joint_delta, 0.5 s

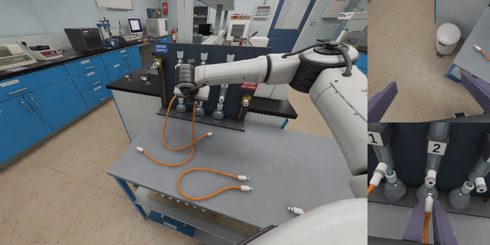R joints 108 35 -110 94 -122 86 -79, 630 -292 185, 55 -46 -70, -64 -77 0, 15. L joints 152 64 -111 114 -71 95 -132, 417 300 362, 42 0 -91, 0 -100 0, 128. Torso joints 280. Base. Head -22 39. Camera 149 -32 499, 72 -29 -64, -37 -93 0

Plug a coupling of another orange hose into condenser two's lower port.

R498501499470495483477485 B500500500
